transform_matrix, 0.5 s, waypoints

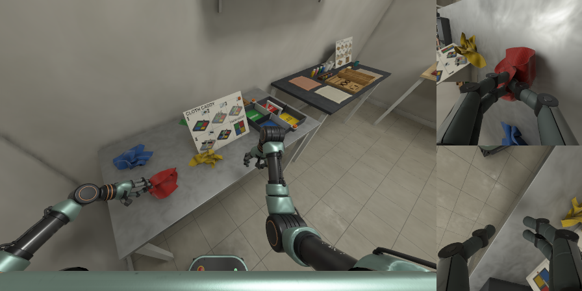R 540 -179 937, 9 9 -99, 34 93 11, 42, tips 0 -30 145, 12 29 147, -12 29 147. L 440 334 900, 47 -54 -70, -49 51 -71, 0, tips 0 6 146, 12 -7 147, -12 -7 147. Base. Head 0 49. Camera 131 2 1552, 66 0 -75, 0 -100 0
right matrix: -0.937 0.338 0.090 0.540 0.345 0.935 0.085 -0.179 -0.056 0.111 -0.992 0.937; gripper: 0.042; thumb: 0.000 -0.030 0.145; index: 0.012 0.029 0.147; middle: -0.012 0.029 0.147
left matrix: -0.738 -0.487 0.467 0.440 -0.674 0.508 -0.536 0.334 0.024 -0.711 -0.703 0.900; gripper: 0.000; thumb: 0.000 0.006 0.146; index: 0.012 -0.007 0.147; middle: -0.012 -0.007 0.147
base: 0.000 0.000 0.000
head: 0.000 0.849

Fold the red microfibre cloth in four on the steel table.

right matrix: -0.938 0.335 0.087 0.541 0.342 0.935 0.089 -0.179 -0.052 0.114 -0.992 0.937; thumb: 0.000 -0.030 0.146
left matrix: -0.770 -0.458 0.445 0.458 -0.638 0.528 -0.560 0.317 0.022 -0.715 -0.699 0.900; thumb: 0.000 -0.017 0.133; index: 0.012 0.010 0.138; middle: -0.012 0.011 0.138
base: -0.003 -0.001 0.038
